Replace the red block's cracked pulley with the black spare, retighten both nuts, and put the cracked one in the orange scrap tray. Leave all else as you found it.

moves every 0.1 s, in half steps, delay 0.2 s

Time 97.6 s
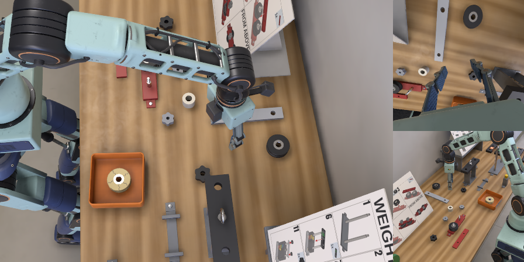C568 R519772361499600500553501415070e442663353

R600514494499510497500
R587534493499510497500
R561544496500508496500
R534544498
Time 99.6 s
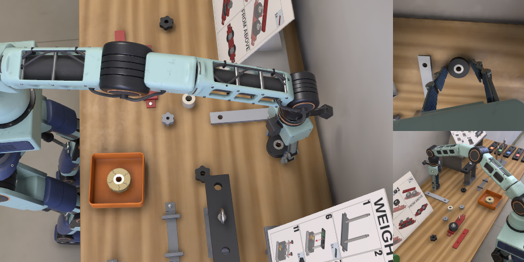C568 R552792361500600500542500409070e467697358

R500500500500500500460
R500500500500500500460
R500500500500500500460
R500500500500500500460
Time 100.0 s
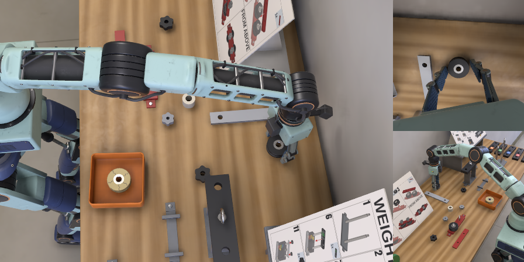C568 R552792361500600500542500409068e467697358

R500500500500500500490
R500500500500500500490
R500500500500500500490
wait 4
R500476500
R499450502499496502500
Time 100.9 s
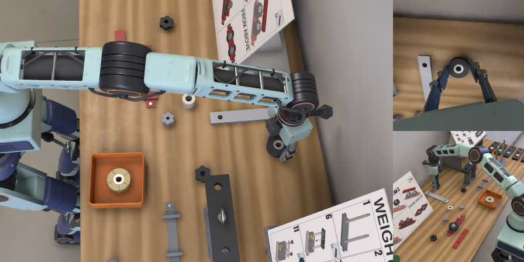C568 R552792361500600500542500409057e467697358

R491424504500484500500
R479416511500472500500
R449434525499466502500
R422462539499464502500e442412487
